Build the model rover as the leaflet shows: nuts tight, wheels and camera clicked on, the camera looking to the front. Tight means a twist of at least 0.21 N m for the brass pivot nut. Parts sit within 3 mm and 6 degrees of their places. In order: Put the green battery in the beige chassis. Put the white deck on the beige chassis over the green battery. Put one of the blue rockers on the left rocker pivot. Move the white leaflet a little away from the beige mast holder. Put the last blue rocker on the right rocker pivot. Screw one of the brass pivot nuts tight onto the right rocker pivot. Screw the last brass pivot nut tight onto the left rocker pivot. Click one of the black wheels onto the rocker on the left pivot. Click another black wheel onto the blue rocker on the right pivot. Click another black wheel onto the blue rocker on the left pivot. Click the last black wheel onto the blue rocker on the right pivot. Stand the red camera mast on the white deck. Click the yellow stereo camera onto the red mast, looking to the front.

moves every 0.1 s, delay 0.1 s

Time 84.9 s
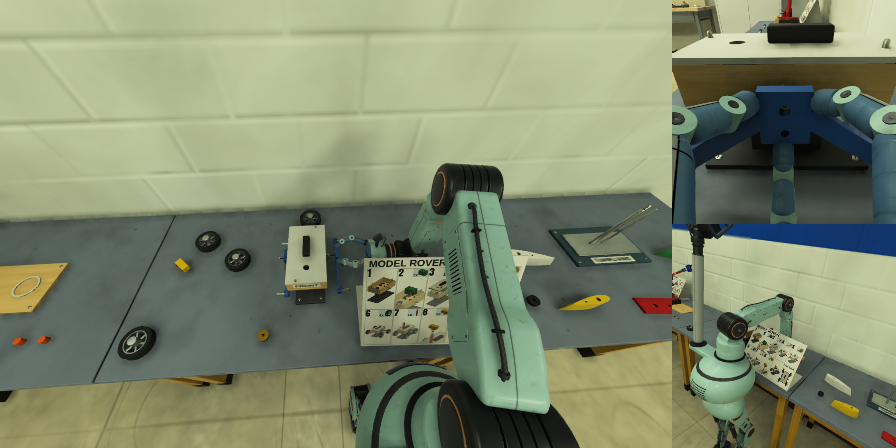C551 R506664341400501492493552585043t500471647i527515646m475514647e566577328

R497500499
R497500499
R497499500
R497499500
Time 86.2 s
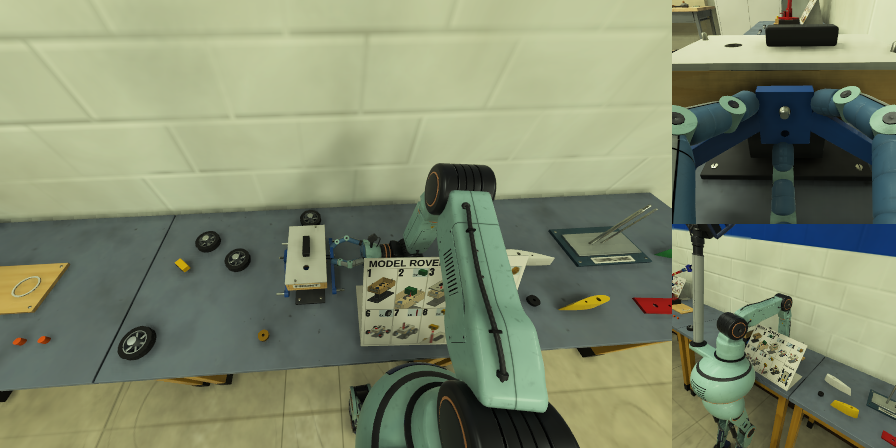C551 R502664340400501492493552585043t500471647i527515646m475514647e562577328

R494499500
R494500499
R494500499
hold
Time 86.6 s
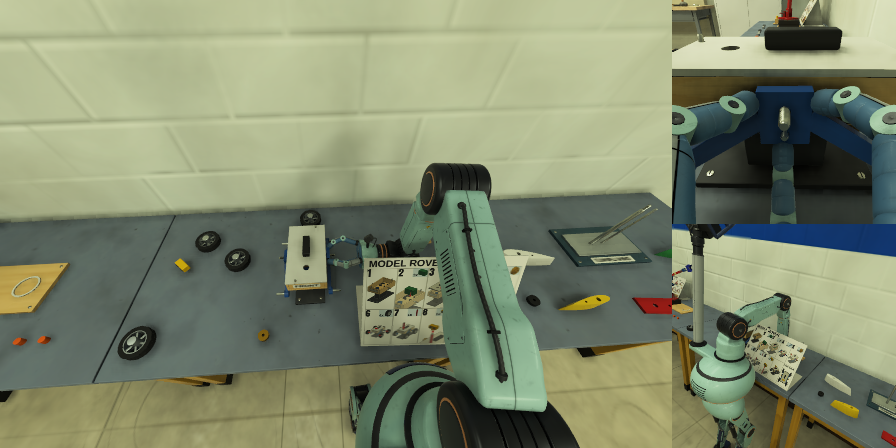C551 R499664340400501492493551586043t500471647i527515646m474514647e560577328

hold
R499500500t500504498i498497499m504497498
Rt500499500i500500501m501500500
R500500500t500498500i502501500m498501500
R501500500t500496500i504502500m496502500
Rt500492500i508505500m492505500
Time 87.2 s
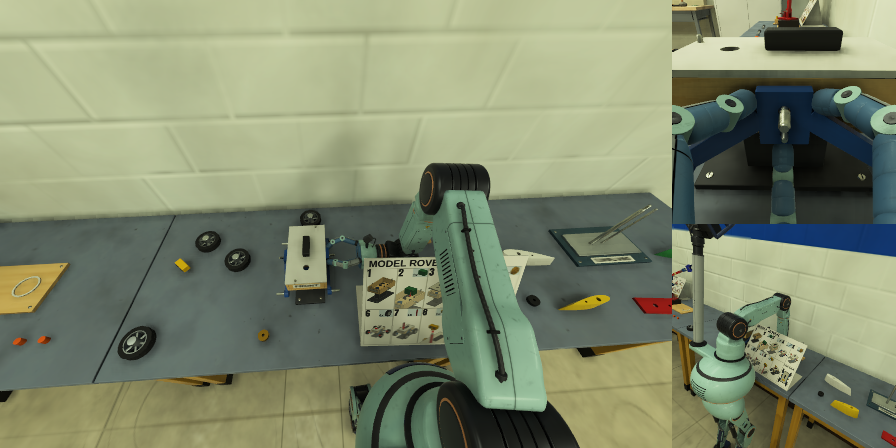C551 R499664340400501492494551586047t500469647i528516646m473515647e560577328

Rm493505500
Ri503502501
Rm499501500
R502500500i499500500
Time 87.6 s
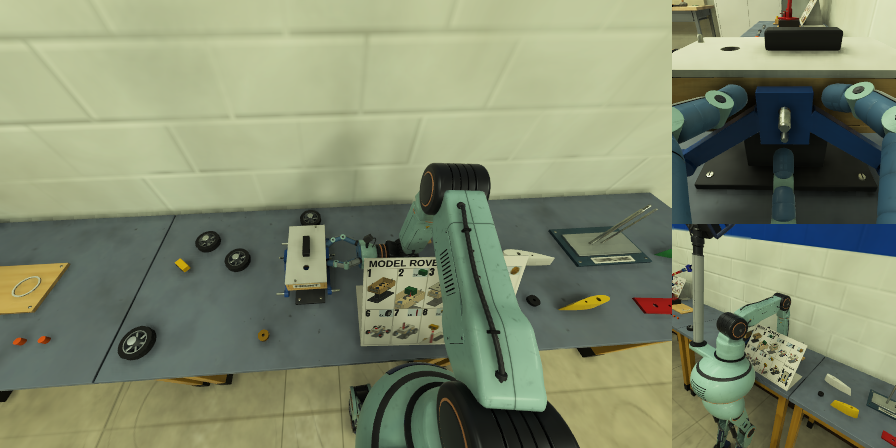C551 R499664340400501492493551586062t500461647i534520646m466519647e560577328

R514500501
R528500502501499499500
R537500504505495495500
R537500505509491489500
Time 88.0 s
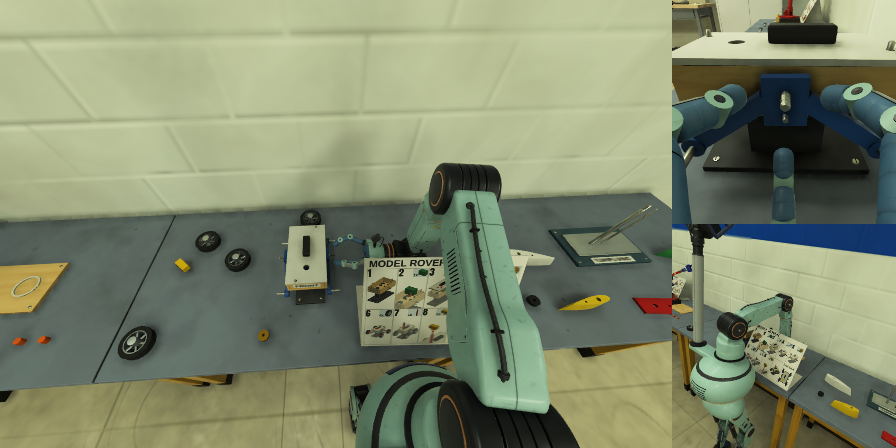C551 R507664341400502491493550586061t500461647i533519646m466519647e565577328

R524500505514487483500
R511500505518484479500
R504500506519483477500
R504501507520482477500
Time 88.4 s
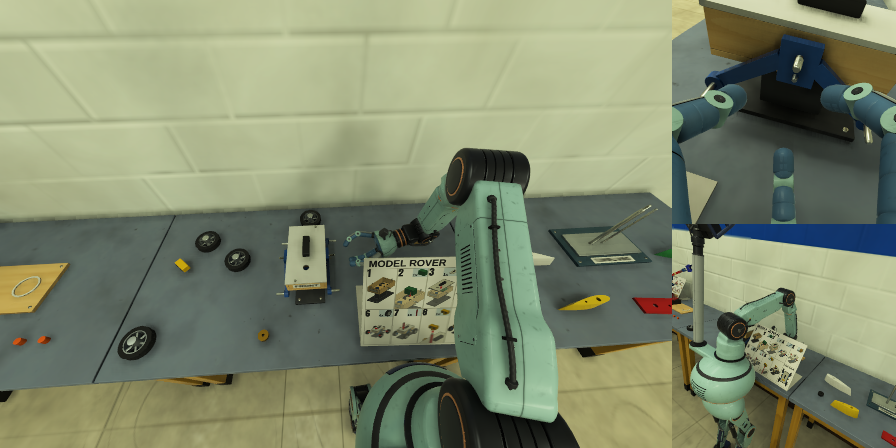C551 R517665343408531475485532593061t500461647i533519646m466519647e569567324

R506501507520482478500
R507501507520482478500
R508502506519482478500
R510503507519482479500
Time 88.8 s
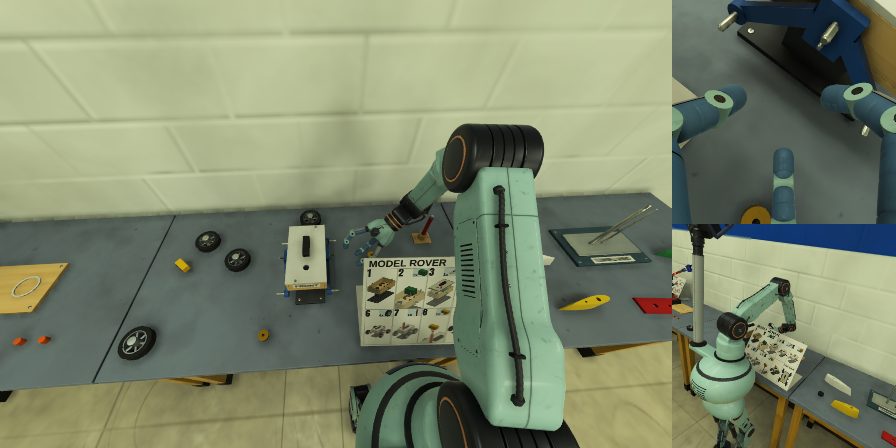C551 R521667346433566468467512594061t500461647i533520646m466519647e561553318

R512503508519480480500
R513502509519479480500
R515501511519478481500
R516499512518477482500
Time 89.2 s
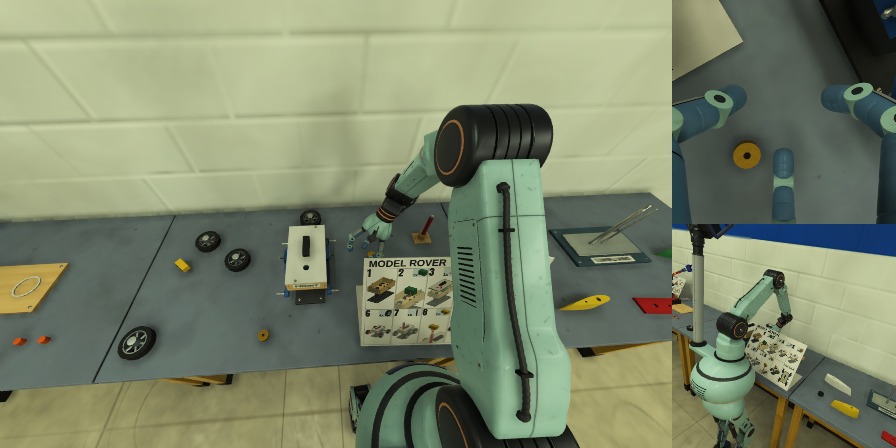C551 R528668350468592477438498578061t500461647i533520646m466519647e551541311

R517498513517477484500
R517498514516478486500
R514503513513480488500
R510509511510484490500
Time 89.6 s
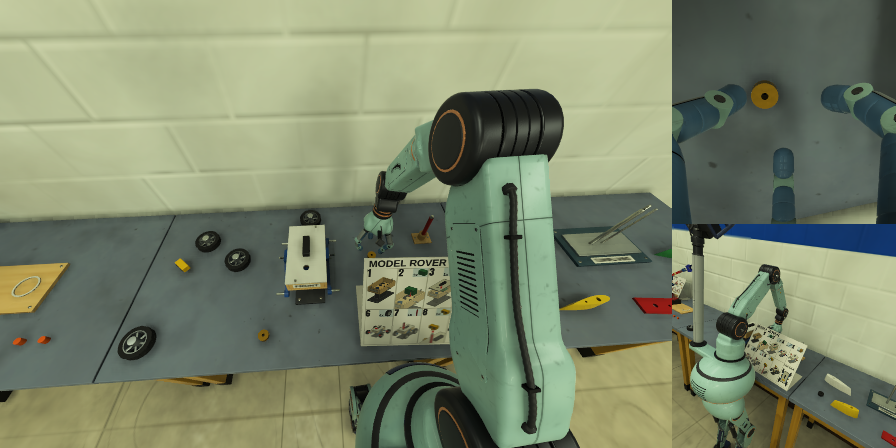C551 R536668357493600493416497553061t500461647i533520646m466519647e547537307

R506517506507489494500
R503519502504494497500
R501513501
hold
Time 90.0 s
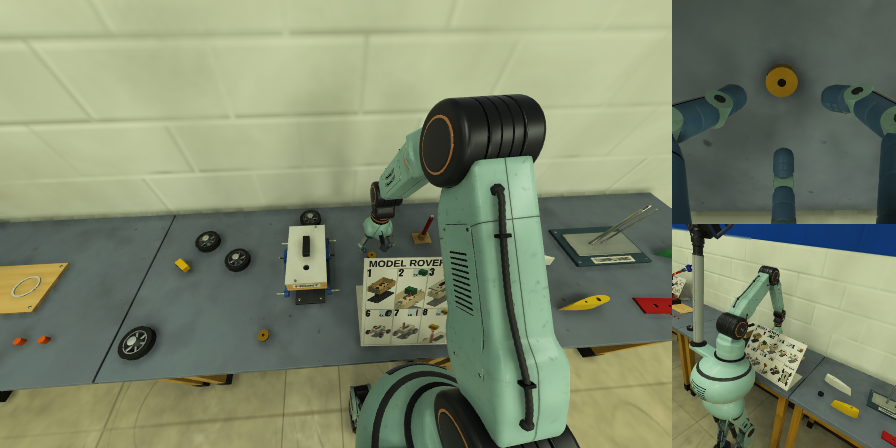C551 R537675359499600500410499543061t500461647i533520646m466519647e545540309

hold
hold
R501509497500500499500t500505500i496498500m505498500
R501519495
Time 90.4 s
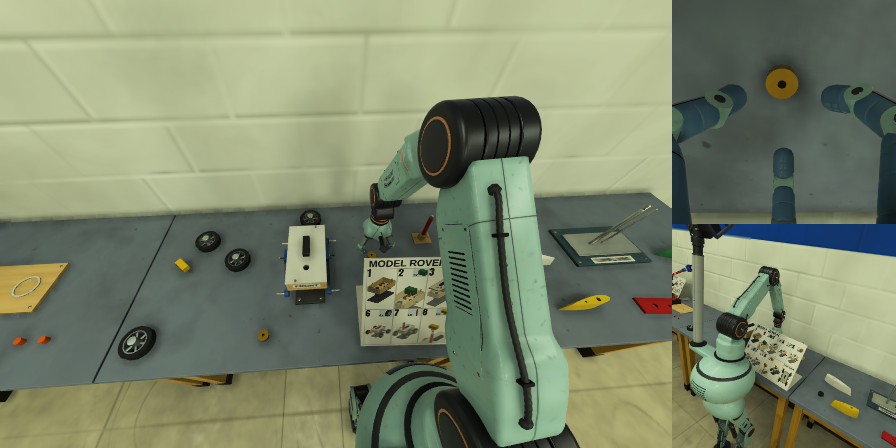C551 R538676359500600500410500544060t500462647i533519646m467519647e545541310

R501522496t500505500i496497500m505497500
R501521498t500505500i496497500m504498500
R500517499t500503500i498498500m503498499
R500513500t500509497i490494497m511494496
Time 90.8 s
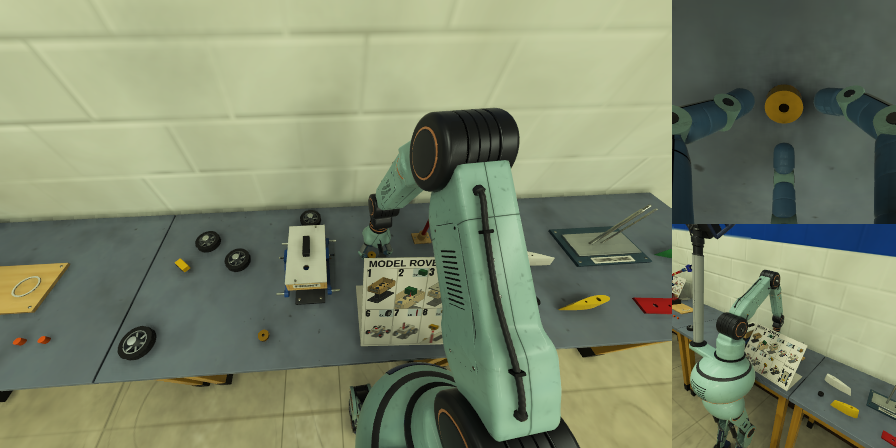C551 R538684357500600500410500544048t500468647i528516646m472516647e545545313

R500510500t500503499i497498499m504498499
R500508500t500499501i500500501m498501501
R500505500t500496502
hold
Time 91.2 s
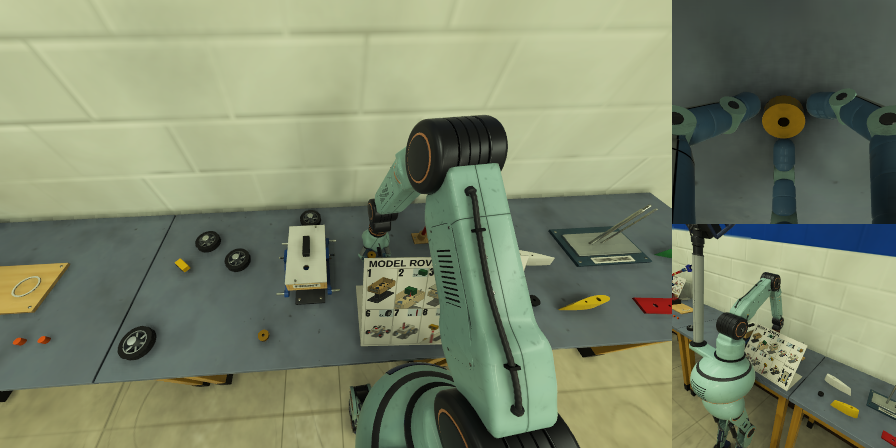C551 R538688357500600500410500544043t500470647i525514646m475515646e544549315

Rt500499500i501501500
hold
Rt500506500i495498500m504498500
Rt500505500i496498500
Rt500505500i496498500m504497500
Rt500505500i496497500m504497500
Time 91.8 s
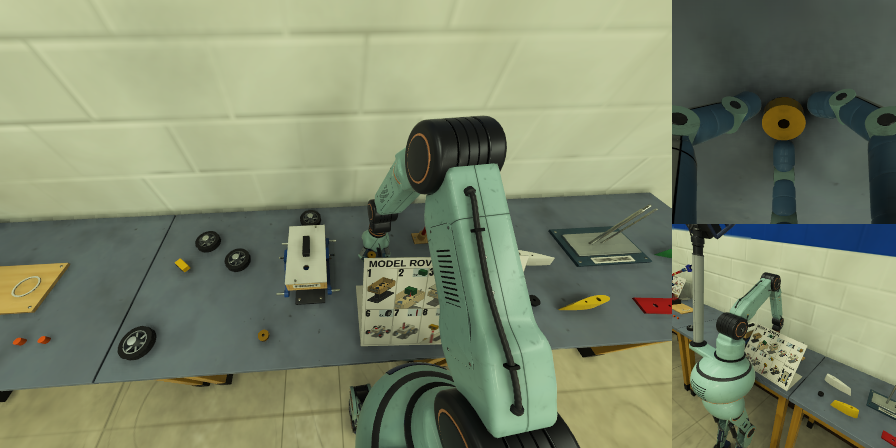C551 R538689357500600500410500544038t500473647i523514647m476514647e544549315

Rt500505500i496497500m504497500
Rt500505500i496497500m505498500
Rt500501500i499500500m505498500
Rt500503499i496498499m503498499
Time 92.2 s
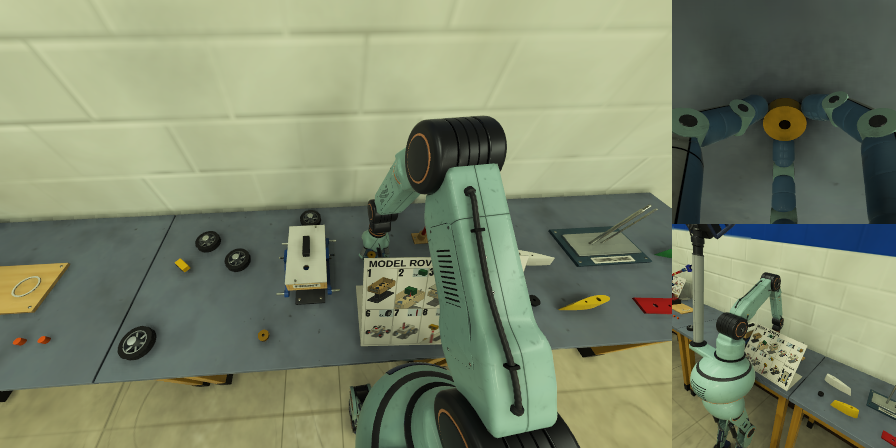C551 R538689357500600500410500544029t500478647i520512647m480511647e544549315

Rt500508496i490494495m509495495
R500500500t500511496i487492494m511493494
Rt500510496
hold
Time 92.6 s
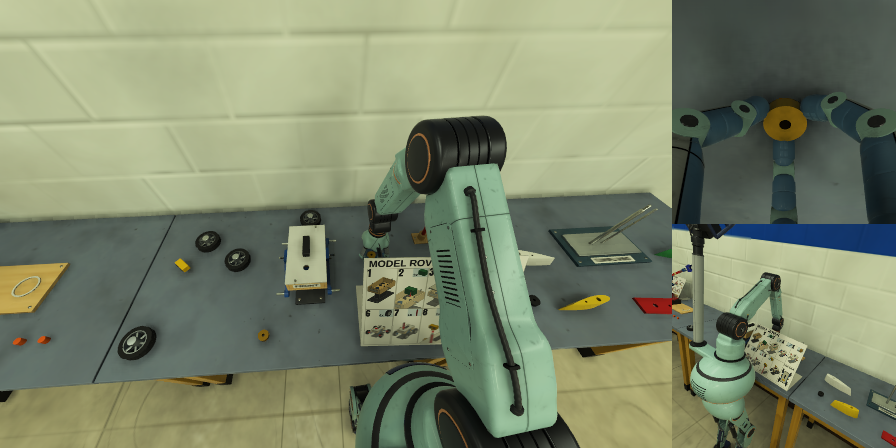C551 R538689357500600500410500544027t500479647i519511647m481511646e544549315

hold
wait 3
R500494500
R500488500
R500483500
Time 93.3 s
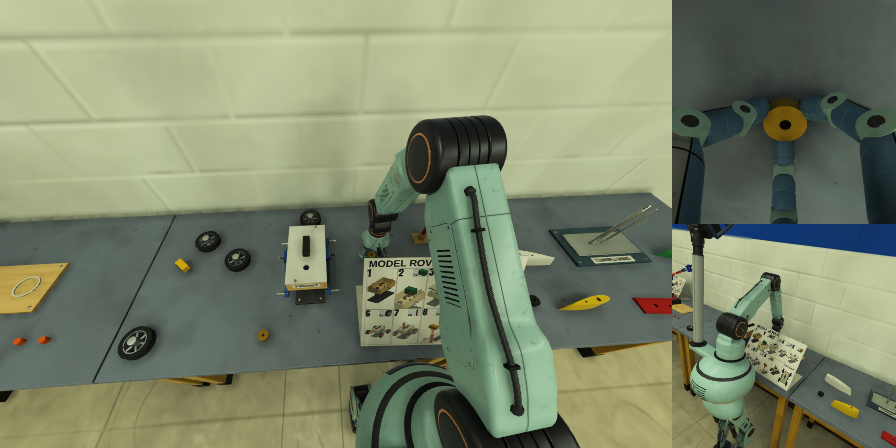C551 R538687357500600500410500544027t500479647i519511647m481511646e545547314

R500479500
R500478499
R500480499
R500487500
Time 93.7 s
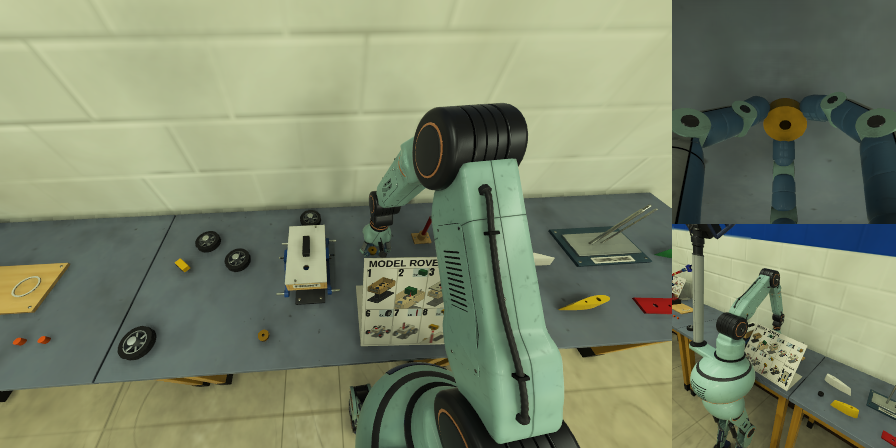C551 R538679357500600500410500544027t500479647i519511647m481511646e545542311

hold
hold
hold
R500490498497501502500
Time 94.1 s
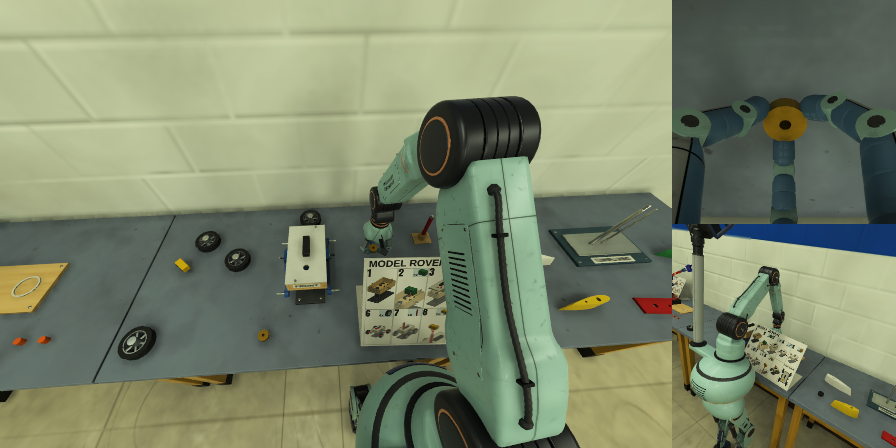C551 R538676357500600500410500544027t500479647i519511647m481511646e545540309

R498481495493501506500
R493486493488500513500t500510496i487492494m511494495
R486497492486500520500t500511495i485491493m513493494
R481499495487499527500t500512495i484491492m514492493
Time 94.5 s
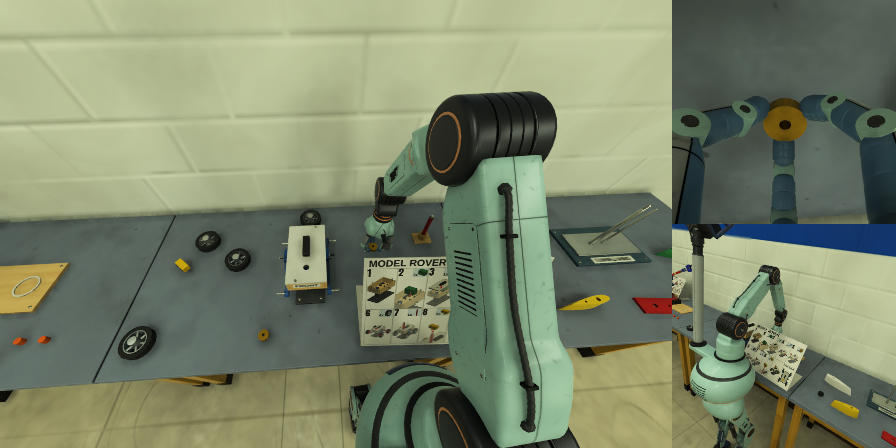C551 R536671355491599490411496544027t500479647i519511647m481511646e548539309

R479496497490497532500t500513494i483490491m515491492
R479491500494497535500
R481488503498498536500
R484486503502498536500
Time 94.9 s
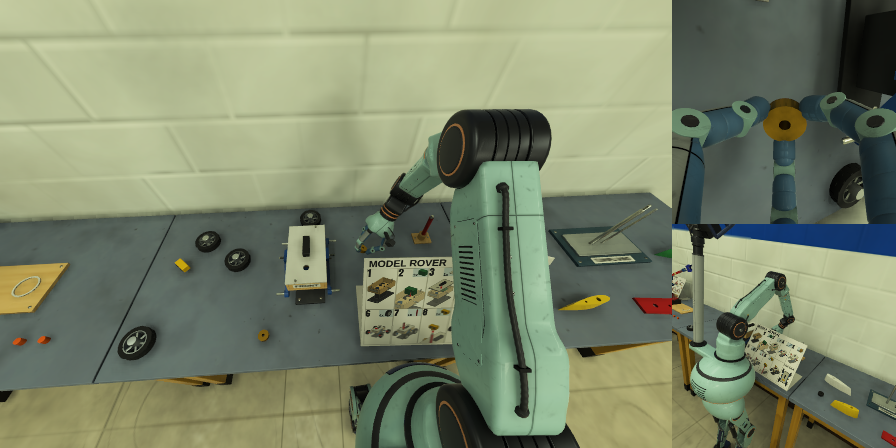C551 R525668353446580475420460544026t500480646i519511646m482511646e558549316

R488487499505498535500
R492492494506499535500
R496496489506501536500
R499500485506503533500
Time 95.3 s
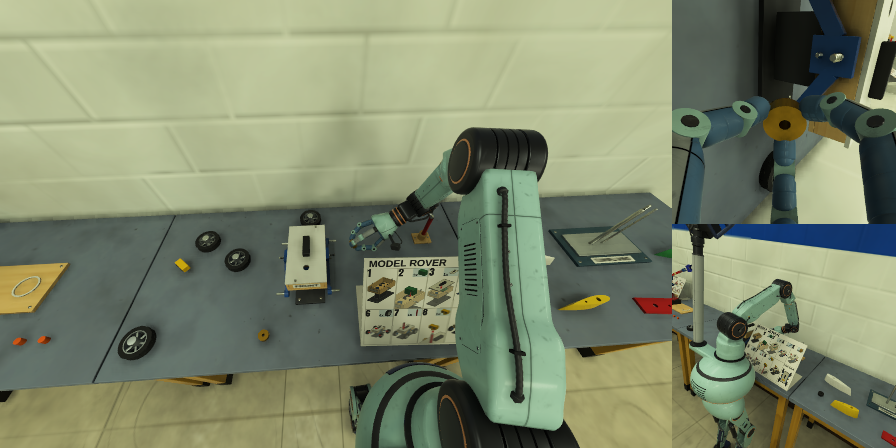C551 R520662353417550477445427539026t500480646i519511646m482511646e565557320

R499503483507505531500
R495504483506506526500
R490504486505506520500
R485503490503505513500t500511495i486492493m511491494
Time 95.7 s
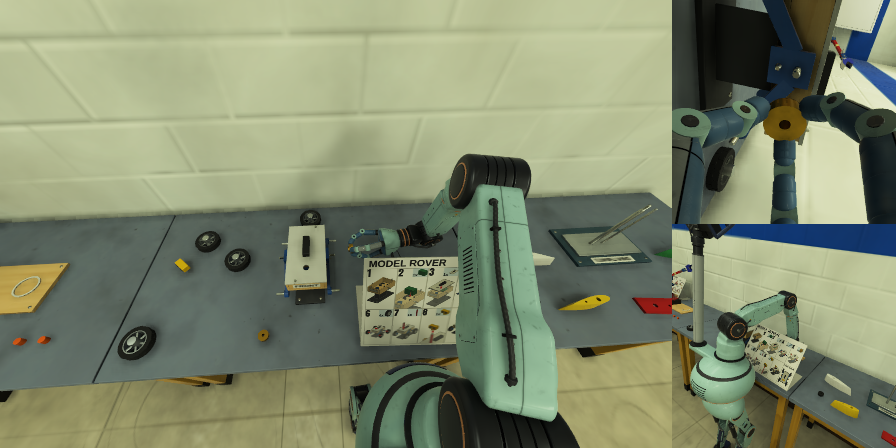C551 R517662346401508487488406533026t500480646i519511646m482511646e572575326

R482502493501503507500t500509496i488494494m509492495
R488500496
R496500499500500501500
Ri490493495m510494495
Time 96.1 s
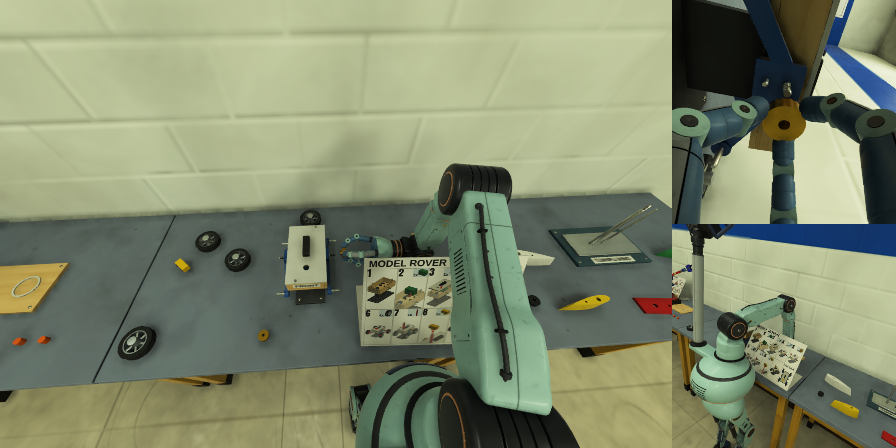C551 R512662343400499491498405531026t500479646i518511646m481510646e570577327

hold
hold
R497499498500501499500
R494499496500501498500
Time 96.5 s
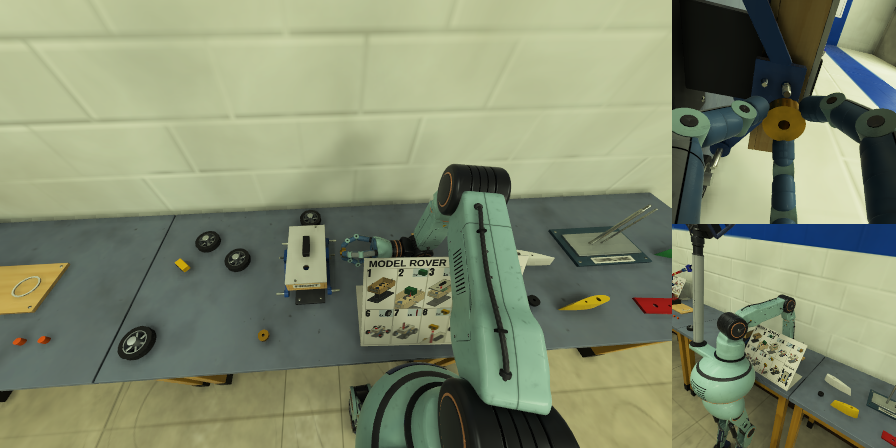C551 R512662343400499491498405531026t500479646i518511646m481510646e569577327

R493499494500501498500
R494499495
R496499497
R499500499
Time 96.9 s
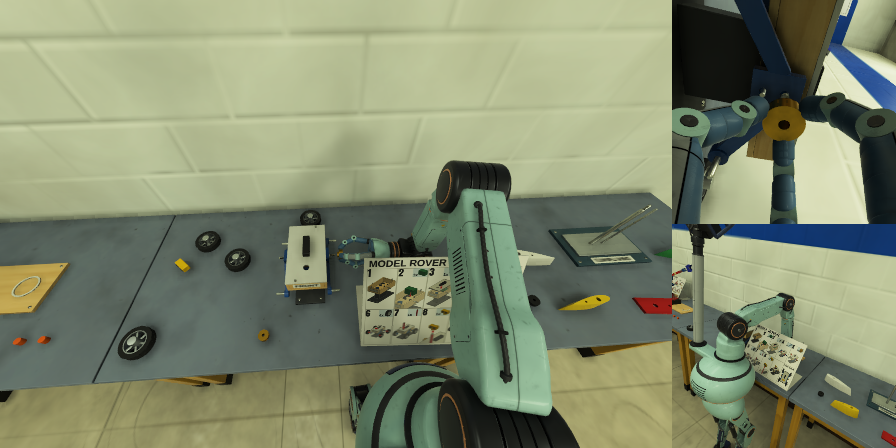C551 R509662341400501492497405531026t500479646i519511646m481510646e568575327

hold
hold
R499500500
R498500500
R497500500
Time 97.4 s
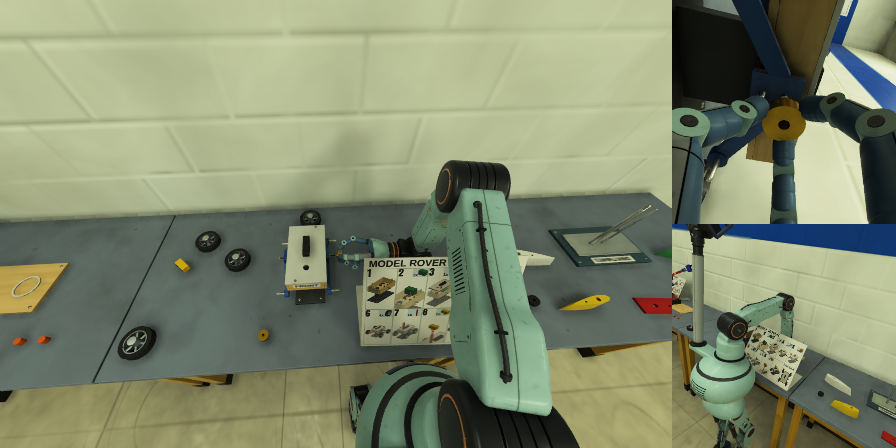C551 R509662341400501492497405531026t500479646i519511646m481510646e567575327

R497500500
R497500499
R496500499m509493496
R496499500
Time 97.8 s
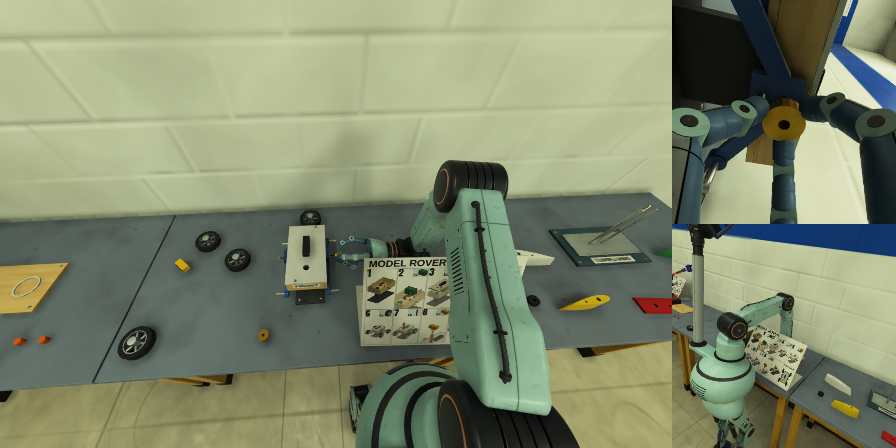C551 R507662341400501492497405531026t500479646i519511646m481510646e566575327

R495499500
R495500500
R495500500
R495500500
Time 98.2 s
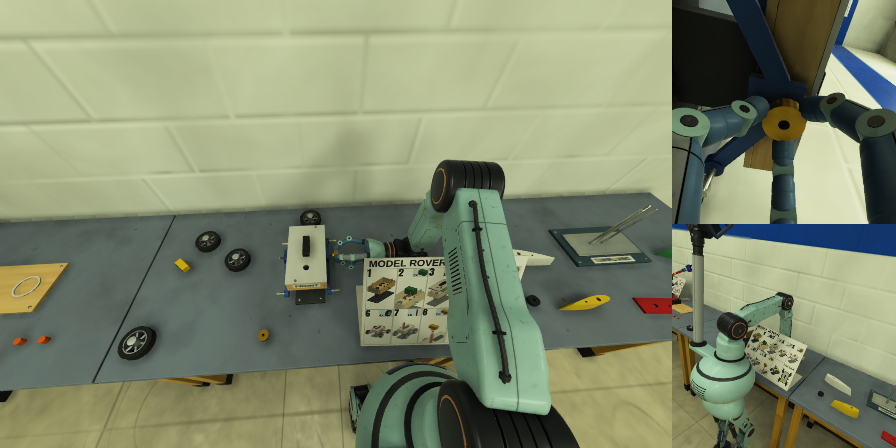C551 R505662341400501492497405531026t500479646i518511646m481510646e565575327

R496500499
hold
R499500500t500511496i489492495m510493495
Rt500511495i488492494m511492494
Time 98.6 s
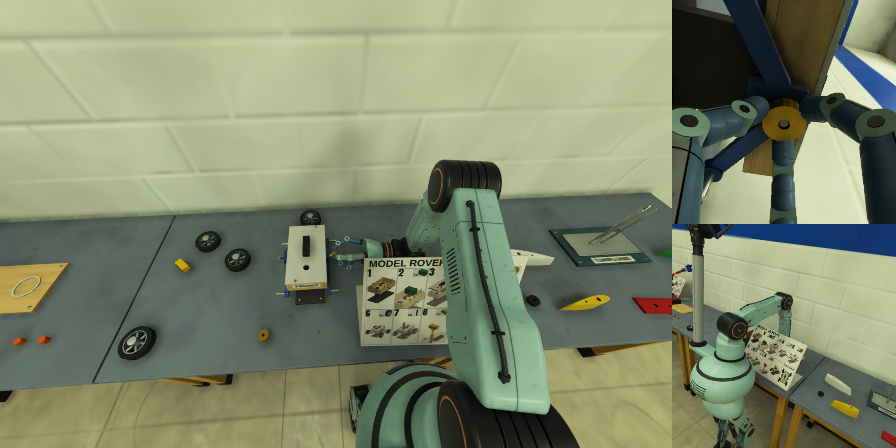C551 R504662341400501492497405531026t500479647i519511646m481510646e564575327

hold
R500500500497500499500m511493495
R500500500477500498500t500510496i490493495m509494496
R500500500455500496500
R500499500444500496500i489493495m510493496
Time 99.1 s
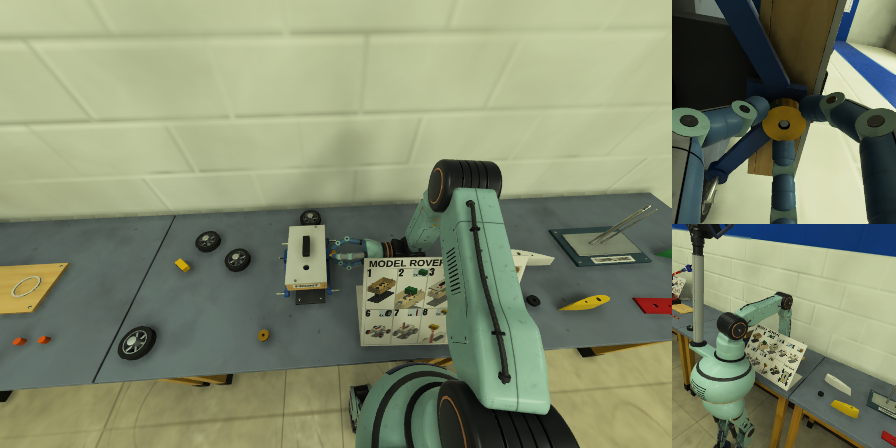C551 R504662341400502492495415552026t500479646i519510646m481510646e564575327

R500499500443500496500t500512495i487492493m511491494
R500499500443500496500t500513494i485491492m513490493
R500499500443500496500t500514494m514490493
R500499500443500497500
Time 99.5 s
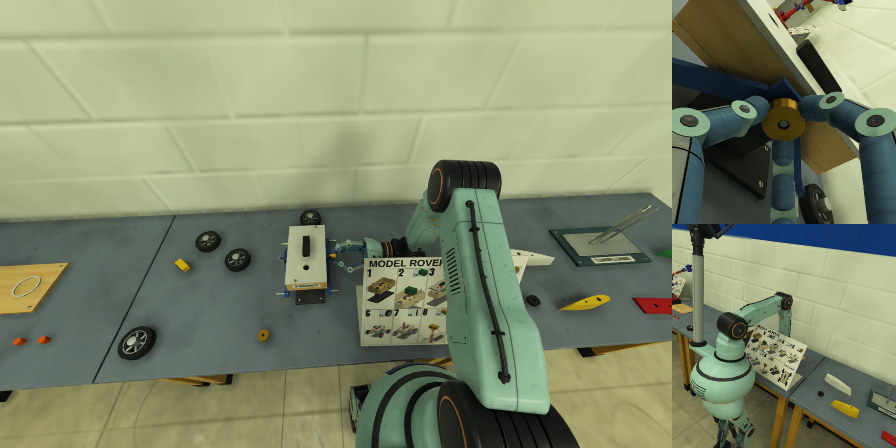C551 R504661341400501492492473596026t500479646i518510646m481510646e564575327

R501499500443500497500
R501499500443500496500
R500500500443500496500
R500500500443500496500
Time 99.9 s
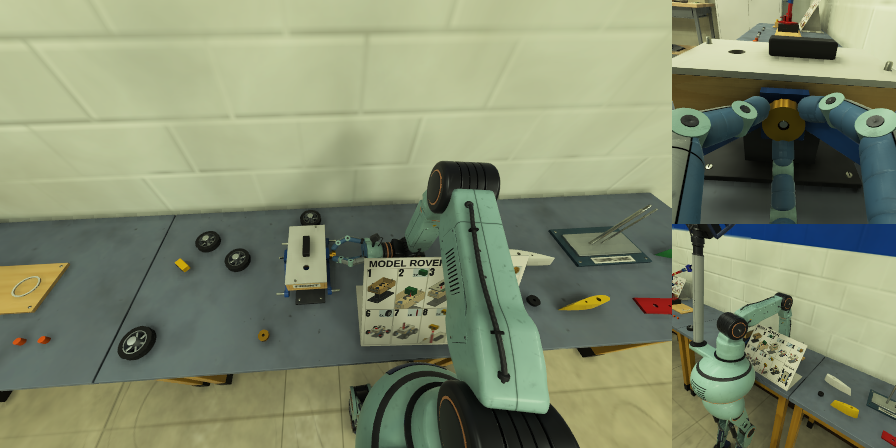C551 R504661341400500492493555583026t500480646i518510646m481510646e564576328

R500499500443500496500
R500499501442500496500
R500500501443501496500
R500500500443501496500m515489492
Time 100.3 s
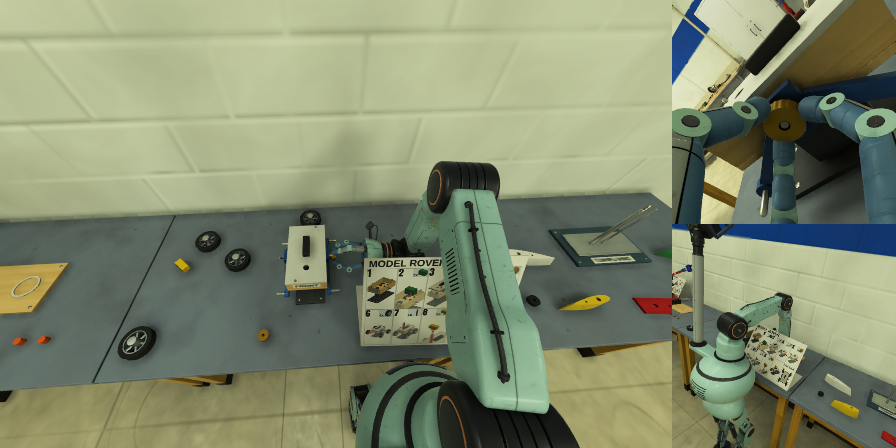C551 R504661341400499493498599513026t500480646i518510646m481511646e564576328

R500500500443500496500
R500500501443500496500
R500500501442500496500
R501500500443500496500
